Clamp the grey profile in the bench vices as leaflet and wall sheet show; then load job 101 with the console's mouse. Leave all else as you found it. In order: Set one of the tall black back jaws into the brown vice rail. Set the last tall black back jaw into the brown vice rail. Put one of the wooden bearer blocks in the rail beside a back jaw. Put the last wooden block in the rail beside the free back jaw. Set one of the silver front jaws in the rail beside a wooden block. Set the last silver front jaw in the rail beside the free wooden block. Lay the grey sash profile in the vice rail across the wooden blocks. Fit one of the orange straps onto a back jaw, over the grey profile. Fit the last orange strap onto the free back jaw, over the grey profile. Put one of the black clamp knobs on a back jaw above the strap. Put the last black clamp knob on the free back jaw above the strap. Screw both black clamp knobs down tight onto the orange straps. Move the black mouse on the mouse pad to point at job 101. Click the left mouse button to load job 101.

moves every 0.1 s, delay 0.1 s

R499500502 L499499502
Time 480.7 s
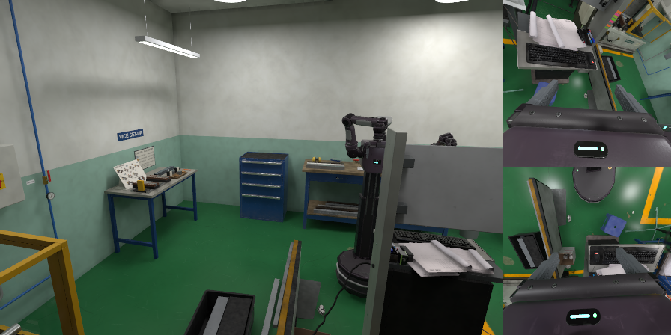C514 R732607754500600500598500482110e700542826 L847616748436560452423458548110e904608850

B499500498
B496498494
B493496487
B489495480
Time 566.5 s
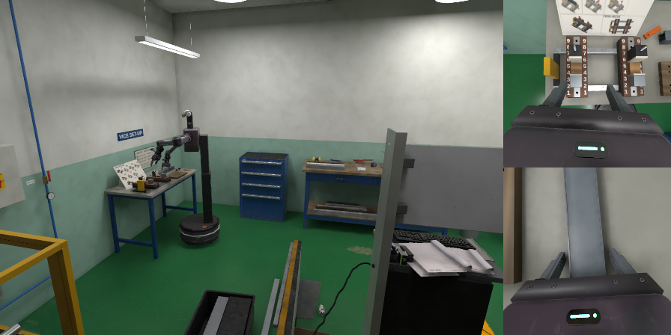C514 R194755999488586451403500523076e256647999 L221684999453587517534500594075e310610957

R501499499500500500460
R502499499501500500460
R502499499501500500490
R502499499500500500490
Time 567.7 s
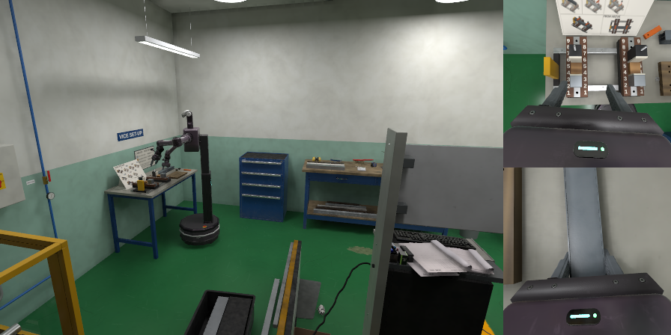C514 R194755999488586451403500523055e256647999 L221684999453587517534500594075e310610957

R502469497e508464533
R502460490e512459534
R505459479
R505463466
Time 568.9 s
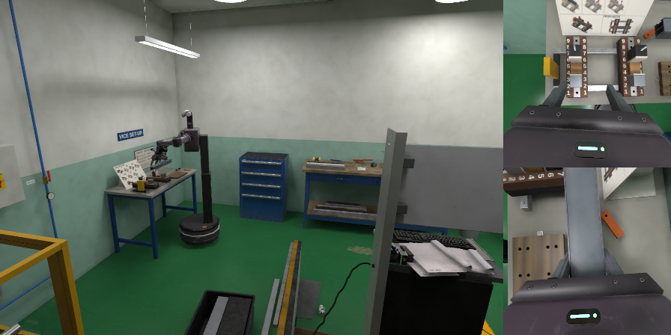C514 R198719999488587452403500524055e269621999 L221684999453587517534500594075e310610957

R506476452499500500500
R506479451
R506480451
R506482451
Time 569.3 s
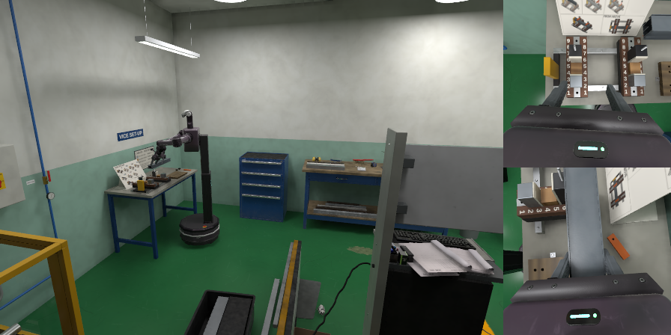C514 R200710999488587452403500524055e265621999 L221684999453587517534500594075e310610957

R506484450
R507487449
R506489449
R507492449
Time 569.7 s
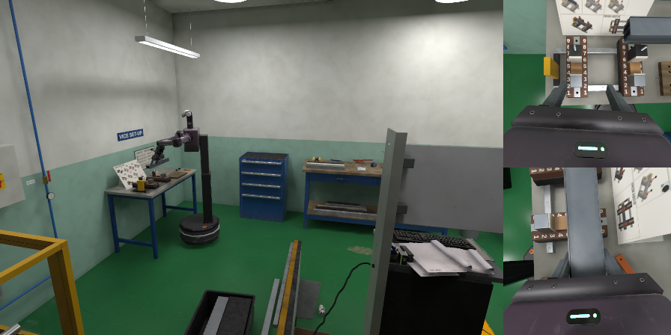C514 R202704999488587452403500524055e256622999 L221684999453587517534500594075e310610957

R507494450
R506496450e475504466
R506498450e477504464
R507499450e479507460
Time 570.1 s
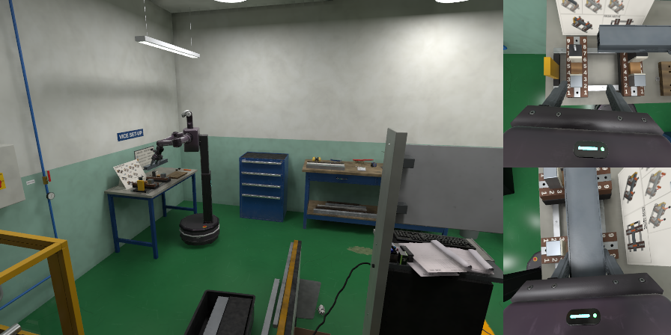C514 R204703999488587452403500524055e245624999 L221684999453587517534500594075e310610957

R507500449e482507459
R507501450499500501500e484507456
R506501452
R506507458
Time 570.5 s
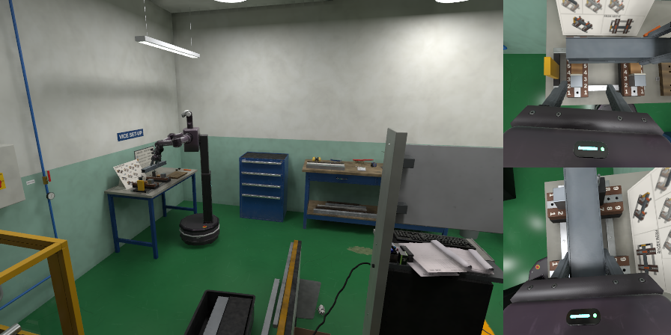C514 R207705999488587452403500524055e235628999 L221684999453587517534500594075e310611957

R505513464
R504519476499500500500
R502522487
R501524497
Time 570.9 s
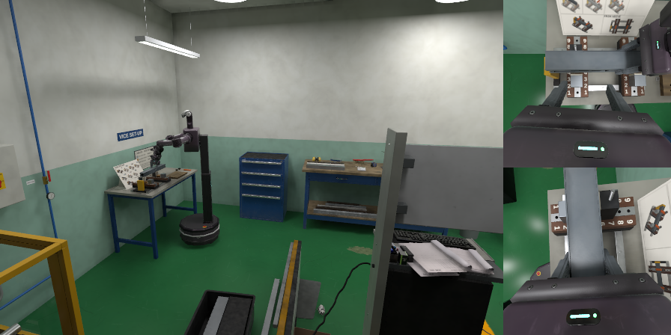C514 R208712999488587451403500524055e234632999 L221684999453587517534500594075e310610957

R502522501
R502513503
R501502502
hold
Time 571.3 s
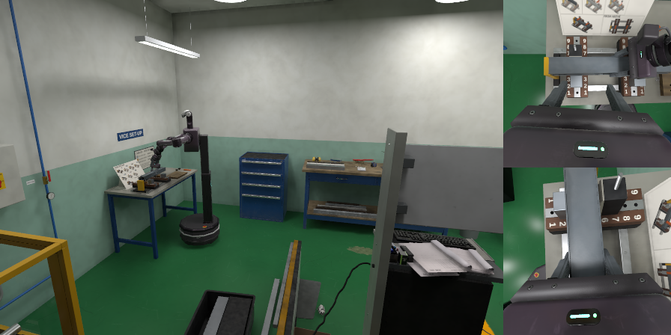C514 R208721999488586451403500524055e236637999 L221684999453587517534500594075e310610957

hold
hold
hold
R501498503500501500500
R501498504
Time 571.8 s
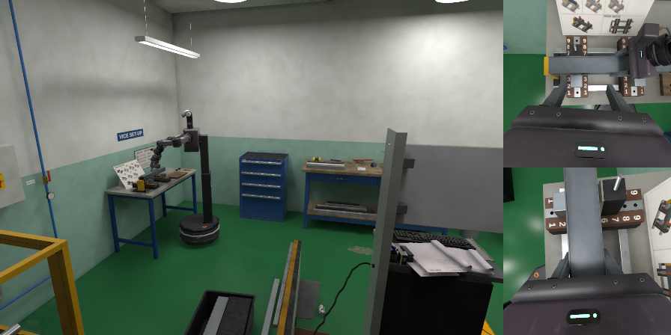C514 R208721999488586451403500525055e236637999 L221684999453587517534500594075e310610957

hold
hold
R501497501
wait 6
R501498501
R499500502
R498501502
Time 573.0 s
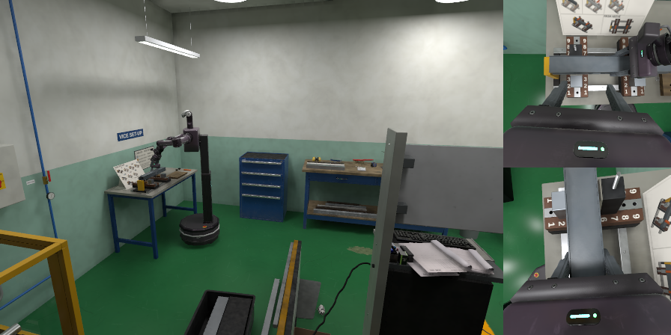C514 R208721999488587451403500525055e236637999 L221684999453587517534500594075e310610957

R497502503
R499502502
R500503502
R501503502
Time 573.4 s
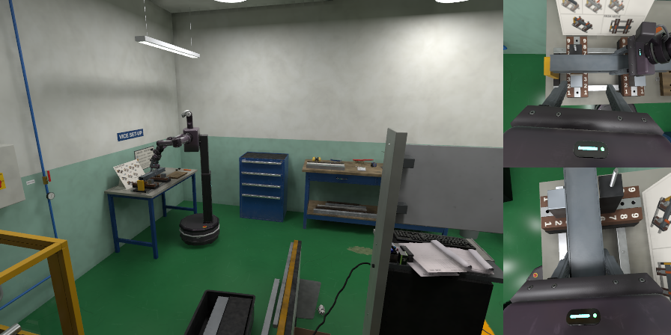C514 R206723999488587451403500525055e236637999 L221684999453587517534500594075e310610957

R501503502
R501503501
R500503502
R501503502
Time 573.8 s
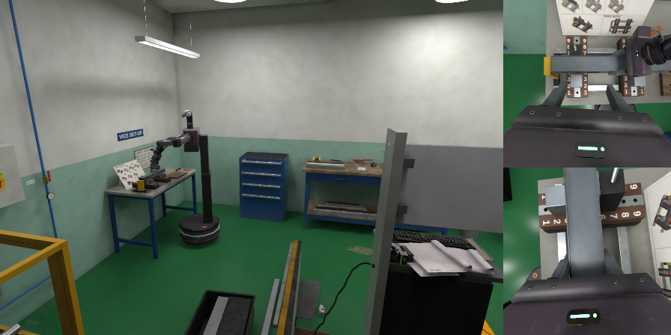C514 R206725999488587451403500525055e236638999 L221684999453587517534500594075e310610957

R501503502
R500503502
R500503501
R500502500
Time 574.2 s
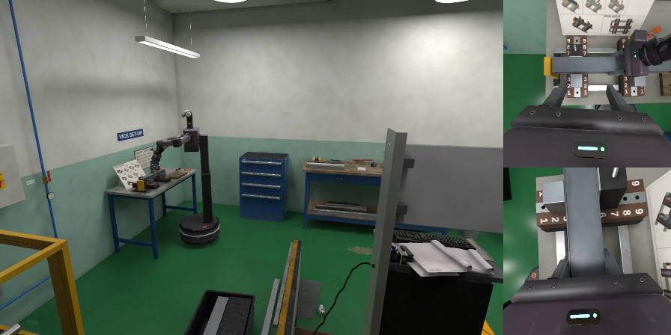C514 R206728999488587451403500525055e237640999 L221684999453587517534500594075e310610957

R499501499
R499501497
R499499497
R499498496
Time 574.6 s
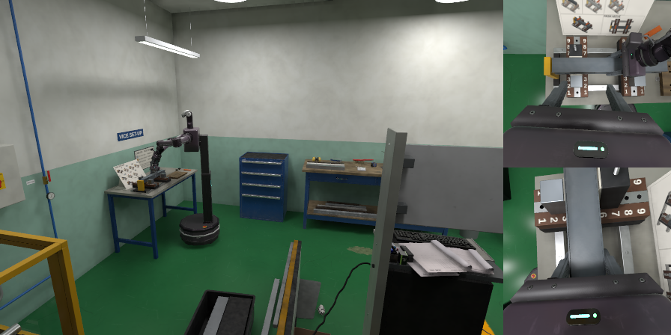C514 R206729999488587451403500525055e237640999 L221684999453587517534500594075e310610957

R499497496
R499497496
R498497495
R498497493
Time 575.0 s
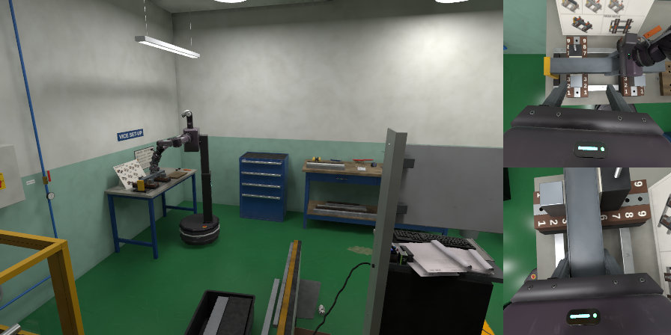C514 R205730999488587452403500525055e237641999 L221684999453587517534500594075e310610957

R497497492
R500497500
hold
R500498500
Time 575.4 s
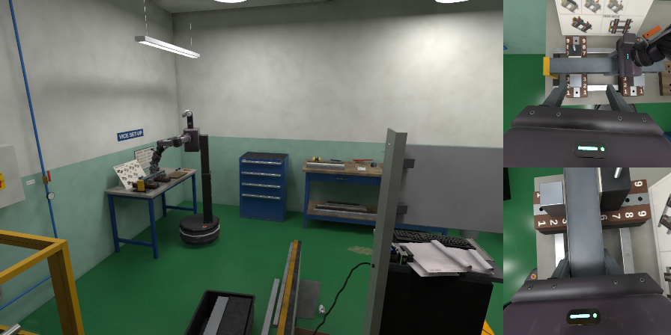C514 R205730999488587452403500525055e237641999 L221684999453587517534500594075e310610957

hold
hold
hold
R501498501500500500500
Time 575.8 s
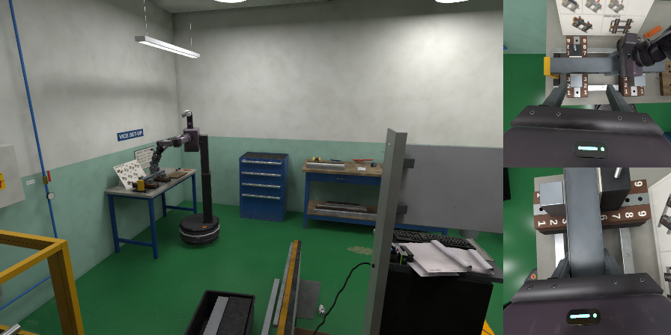C514 R205730999488587452403500525055e237641999 L221684999453587517534500594075e310610957

L501499501
hold
hold
R501497502
hold
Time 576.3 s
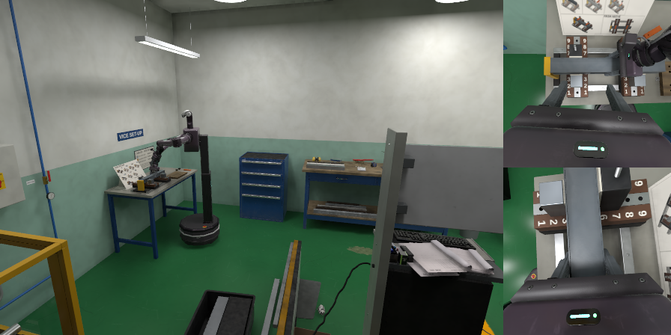C514 R205730999488587452403500525055e237641999 L221684999453587517534500594075e310610957

hold
hold
R501499501500500500535
hold
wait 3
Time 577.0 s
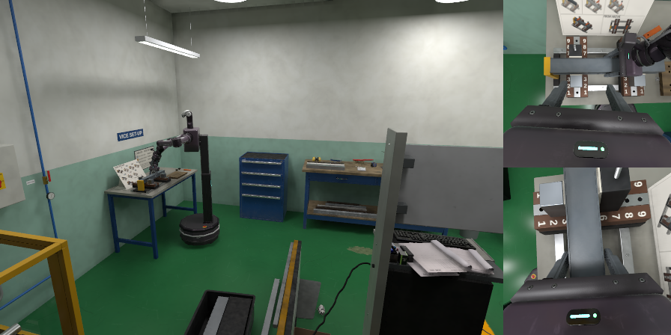C514 R205729999488587452403500525073e237640999 L221684999453587517534500594075e310610957

R502500502
hold
hold
R501498502 L501499501500498500485
R502488506499500501500 L498500499502488499500
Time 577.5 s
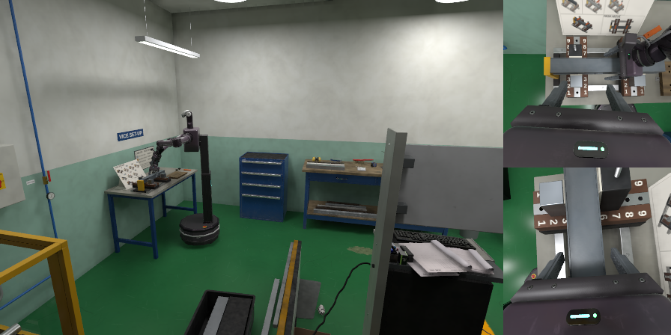C514 R205730999488587452403500525090e237640999 L221684999453587517534500594075e310610957

R502478511 L496502498504477498500
R504474517 L495502498504472498500
R507474521500500500470 L495502497504472498500
R509477524500502499500 L496503496504472498500
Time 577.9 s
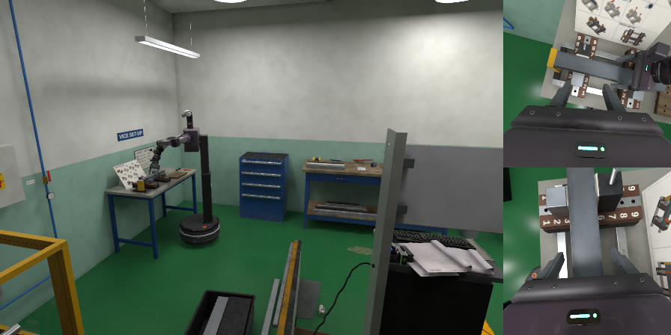C514 R206720999487586451403500525090e236636999 L219685999452587505499493600060e302610959

R511480526500504500500 L496504496504471498500
R514485532500508500500 L496504496504472498500e468493510
R517489538500511500500 L497504496504472498500
R519494540500513500500 L497504497504471498500
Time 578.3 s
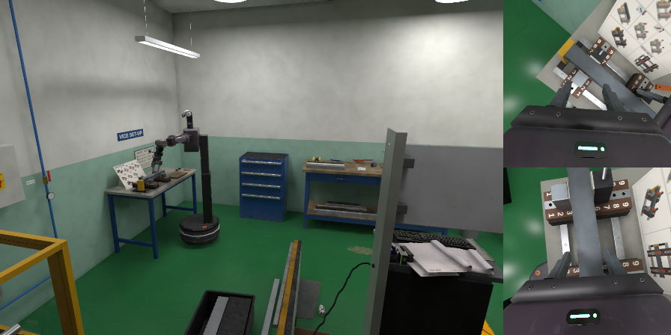C514 R211713999484586452405500532060e237633999 L217687999455589493462488592060e293608961

R519498541500513499500 L498506498504471497500
R518501541500512499500 L497506497504472497500e473494515
R516502541500513500500 L497507497505472498500e472486518
R515504542500513500500 L498507497504471498500e474481519
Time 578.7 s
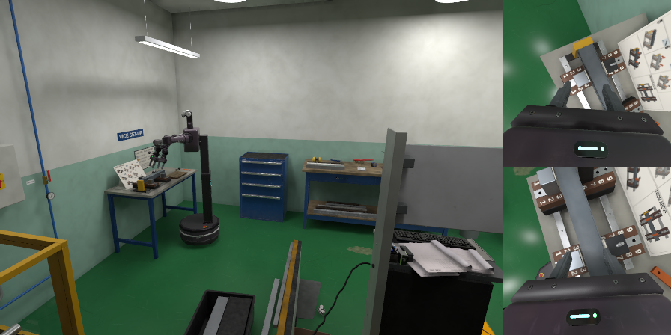C514 R219712999475586456413500550060e245633999 L215690999465591481426485566060e280606967

R513506543500513500500 L498507497504471498500e476485519
R510509544500513500500 L498508497504472498500e479490518
R506510544500512500500 L498508498505472498500e481494517
R504513544500512500500 L498509498505472498500e483501515
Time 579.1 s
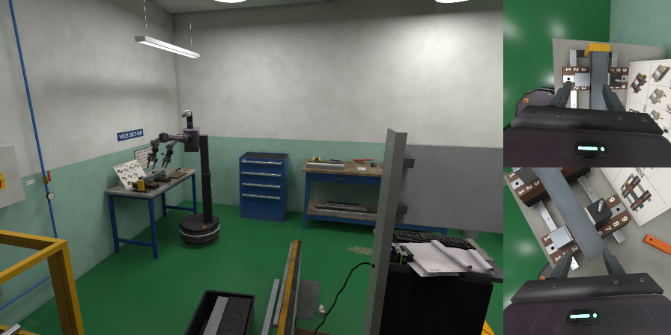C514 R224715999467586462425500567060e256632999 L213694999478594474405485527060e271600975

R502514542500512500500 L498510498504472498500e485505513
R500516542501512500500 L498511498504472498500e485501515
R498516541500512500500 L498511498505472498500e487502513
R498517541500512500500 L498510498505472498500e489508510
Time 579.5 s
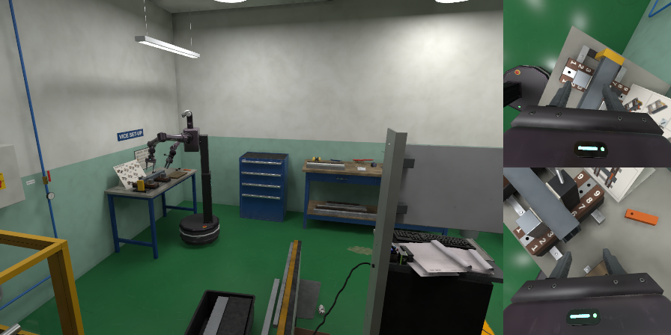C514 R224722999460587470441500581060e272629999 L212700999495597474403488477060e263600982

R497517541500512500500 L499511499505472498500e489504512
R497517538500512501500 L498513498504472498500e490505511
R498516533500511501500 L497512499504472498500e491511509
R498515524500507500500 L498513499505472498500
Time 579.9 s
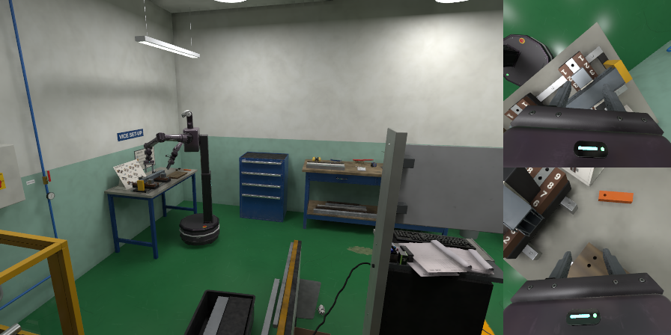C514 R223729999455586477455500589060e278627999 L210704999506598481419494441060e260602985

R500515514 L497512499505474498500
R501508506 L499507498503484499500
R501502501 L501502499
L502499500500500500500
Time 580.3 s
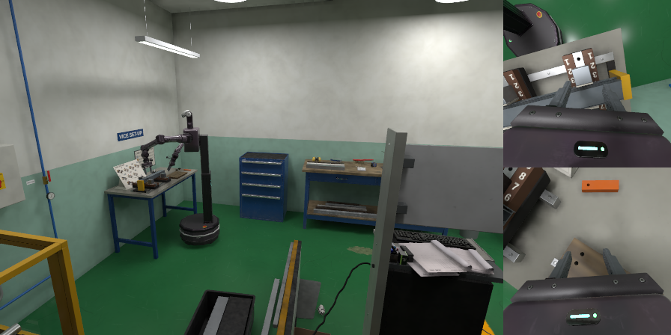C514 R222735999454587480461501592060e280628999 L209709999515598491445500416060e259607986

hold
hold
hold
hold
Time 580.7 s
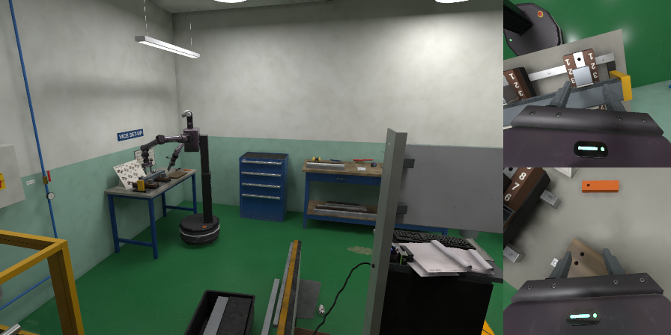C514 R222735999454587480461501592060e280628999 L209709999515598491445500416060e259607986

R501499499
R501500497
hold
L501499499
R501499500
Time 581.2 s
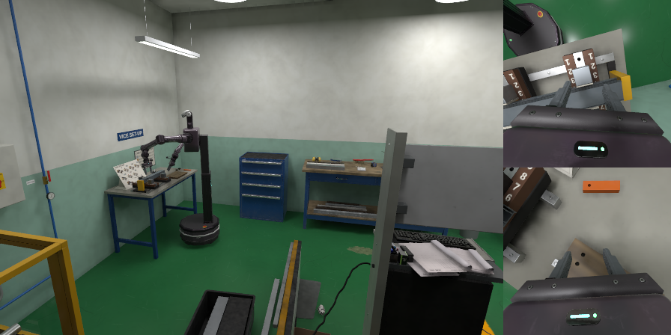C514 R222735999454587480461501592060e279628999 L209709999515598491445500416060e259607986

hold
B500500499
B502498492
B505495480
B507492468
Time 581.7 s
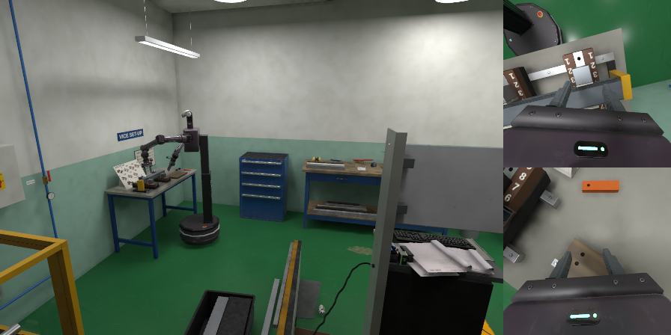C514 R222735999454587480462500592060e280628999 L208709999515598491445500417060e257607987

B509489458
B512486448
B513484439
B514483432
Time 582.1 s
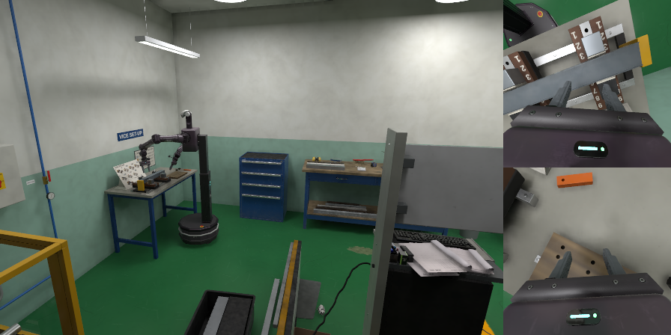C514 R225735999452587487474500596060e291628999 L194709999513598489434500424060e240607999

B515482428
B516481426
B516481426
B515481428
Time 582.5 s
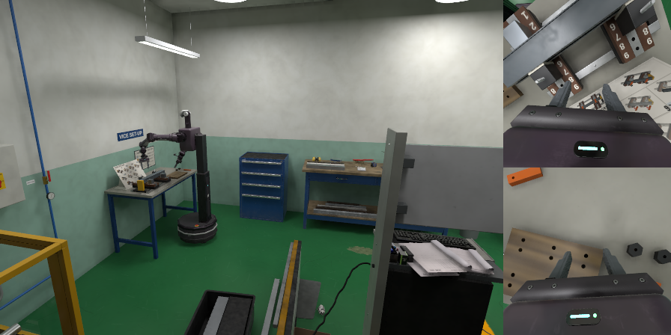C514 R236735999450587497496500600060e315628999 L177709999511598486419500441060e216607999

B514482431
B513484436
B512486444
B510488453
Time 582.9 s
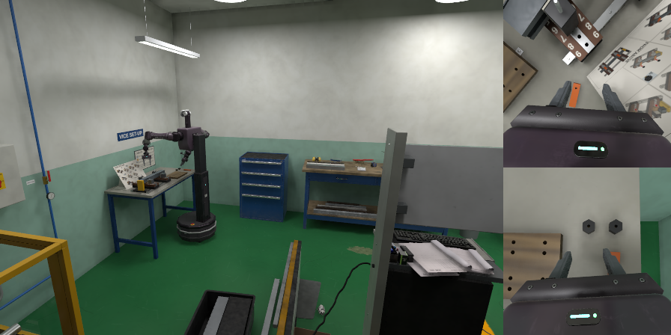C514 R252735999451587508517501599060e339628999 L169709999507598484409500459060e199607999

B508491463
B506494475
B503497487
hold
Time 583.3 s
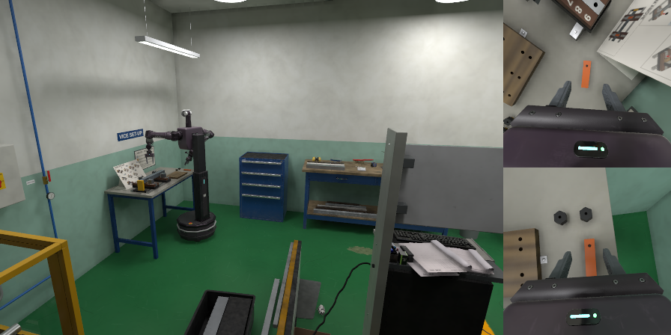C514 R264735999452587514529501596060e354628999 L169709999505598483404500471060e192607999

hold
hold
hold
hold
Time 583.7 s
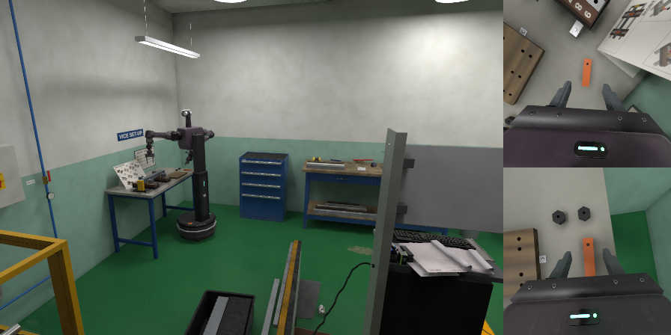C514 R264735999452586514529500596060e354628999 L169709999505598483404500471060e193607999

R501503500 L501512500
R502506500 L501525500
R502508500 L501533499
R502508500 L500536499
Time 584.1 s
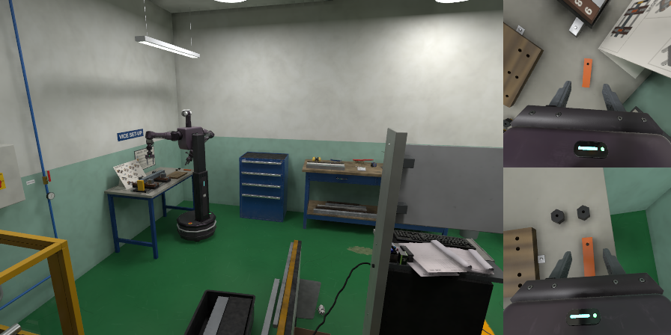C514 R265737999452587514529501596060e353629999 L169717999505598483404500471060e193613999

R502507499 L500538500
R502507500 L501538501
R502508501 L501536500
R502507500 L501532500e506519516
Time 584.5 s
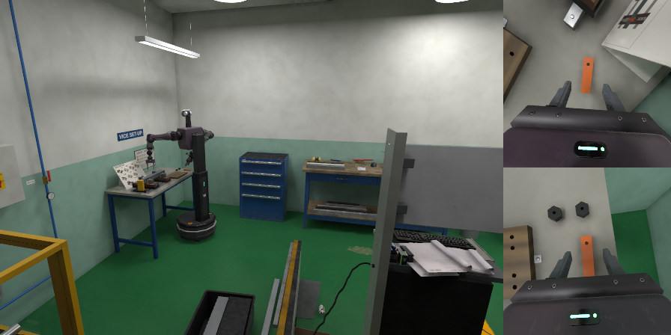C514 R265740999452587514529501596060e352630999 L169732999506598483404500471060e193621999

R502505499 L501523500
L500514499
R501501499 L500506498
R500501499 L501502498
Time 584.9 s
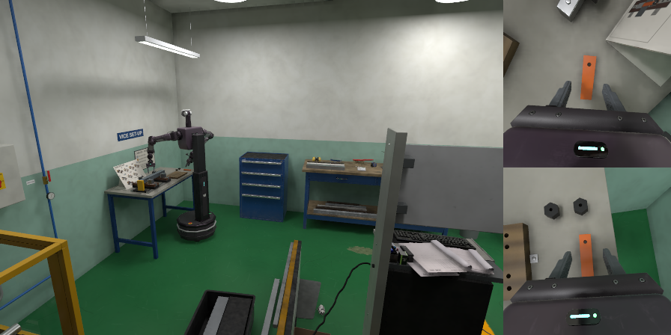C514 R266743999452587514529501596060e352631999 L168743999505598483404500471060e195627999

R500501499 L501501499
R501501499 L500501500
hold
L501500499
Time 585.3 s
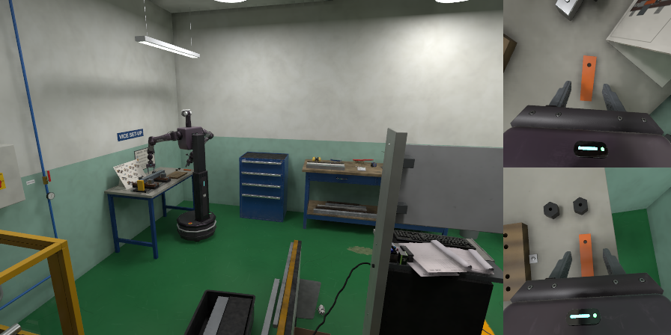C514 R266744999452587514529501596060e351632999 L168744999505598483404500471060e196628999

hold
L501499498
hold
hold
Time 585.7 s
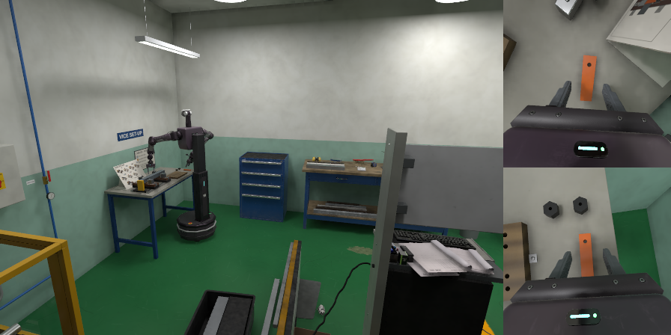C514 R266744999452587514529501596060e351632999 L169744999505598483404500471060e196628999

hold
R501499499
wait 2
R499509498 L501509497
R498518496 L501519496500501500500
R499519496 L501520496
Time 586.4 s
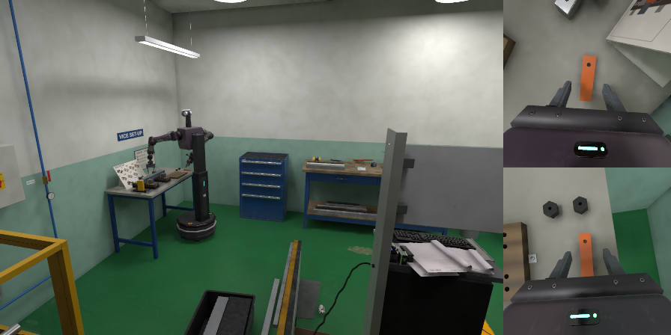C514 R266745999452587514529501596060e350633999 L169746999505598483404500471060e196629999

R500517498 L501517497
R500516499 L501516498
R501514499 L501514498
R501508499 L501508499
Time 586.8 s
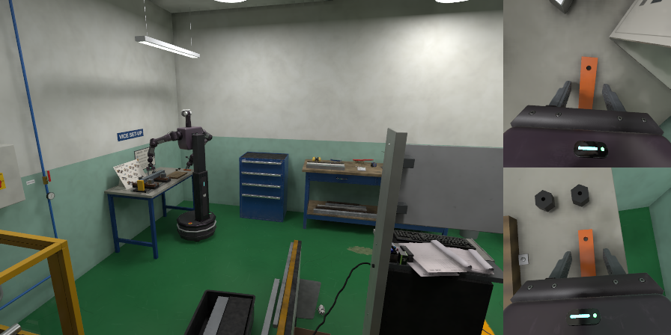C514 R265754999452587514529501596060e346638999 L168755999505598483404500472060e199636999

L501502499
hold
R500499499501501500460 L501499499500500501460
R500499499501501500460 L501499499500500501460
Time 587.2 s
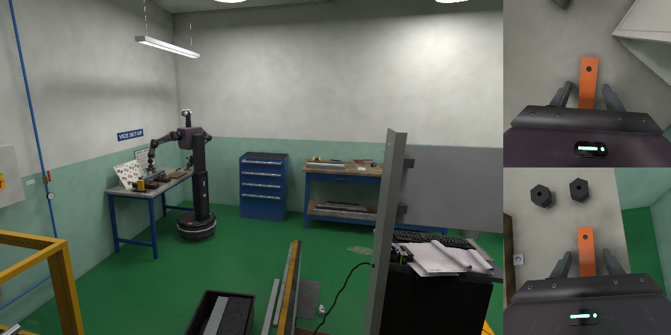C514 R265756999452587515529500596060e345640999 L169757999505598483404500472060e200637999

R500499498500500500460 L501499499500500500460
hold
L501499498500500500460
R501499500500500500460 L501499499501500500462
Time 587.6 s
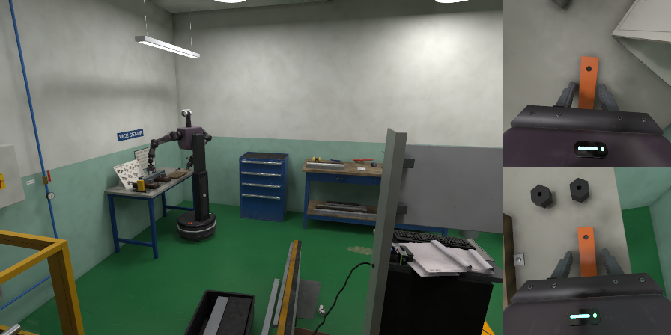C514 R265756999452587515530500595049e345640999 L169757999505598483404500472037e200637999

R501499500500500500465
L501499499500500500500
hold
hold
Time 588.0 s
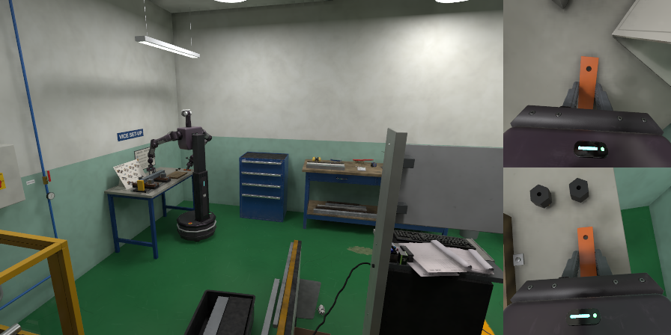C514 R265756999452587515530500595029e345640999 L169757999505598483404500472029e199637999

hold
hold
R501488498 L501484499
R500475498 L501469498500501500500
R498469497 L500461497500506500500
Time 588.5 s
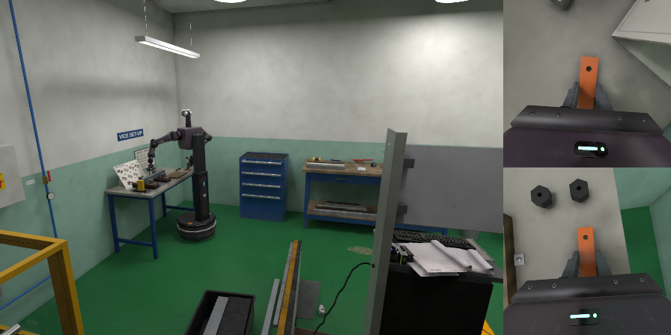C514 R265754999452587515530500595029e346638999 L169754999505598483404500472029e198635999

R494468494 L501460496500512500500
R488469488500502500500 L501459495500520500500
R481469483500503500500 L501460493500527499500
R477470479500503500500e483500504 L500460493500530499500
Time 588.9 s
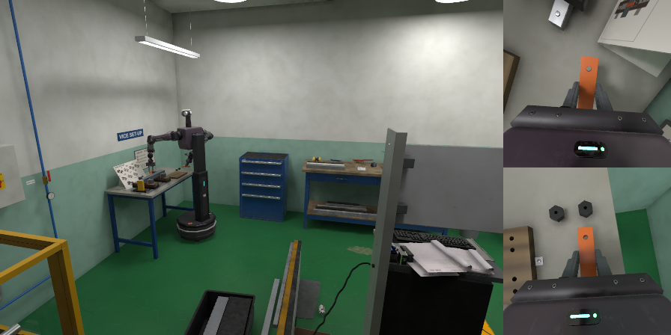C514 R262740999452587515531500595029e350633999 L169737999501598483400499491029e194622999

R476470478500504500500e477502504 L499460493499530500500e498467488
R476470478500504500500 L500460494500530500500e500473485
R477471478500503500500 L501460494500530500500e501480478
R476473477500503500500 L501463493500530500500e502481480
